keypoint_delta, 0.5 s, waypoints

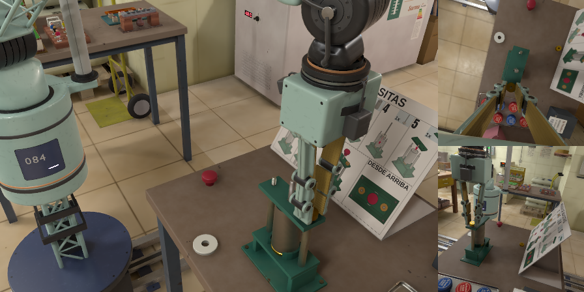R 155 481 506, 0 100 0, 79 0 61, 25. Camera 703, 0 58 82, 100 1 0

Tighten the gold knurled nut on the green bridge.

R500500500497500534503500466
